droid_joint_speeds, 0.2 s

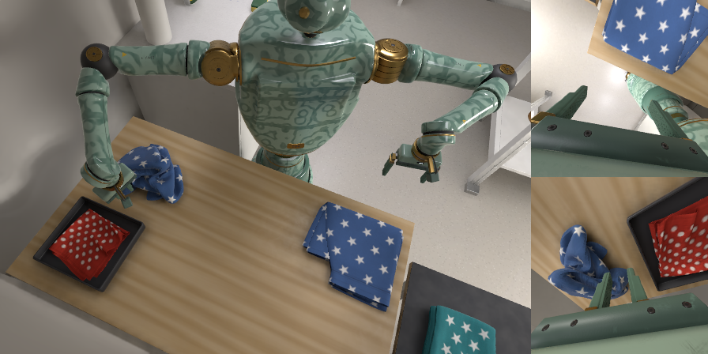R joints 29 96 -46 101 119 -93 -13, 294 -558 140, -20 -4 -98, 73 -67 -13, 27. L joints 99 79 -95 138 124 -107 78, 319 311 227, -1 0 -100, -27 -96 0, 108. Torso joints 360. Base. Camera 805 -198 1090, -50 8 -86, 7 100 5

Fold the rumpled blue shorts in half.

[0.00, -0.40, 0.13, -0.23, 0.14, -0.61, -0.29, 0.76, 0.00, 0.01, 0.00, 0.01, 0.00, 0.00, 0.00, 0.02, 0.000, 0.000, 0.000, 0.00]
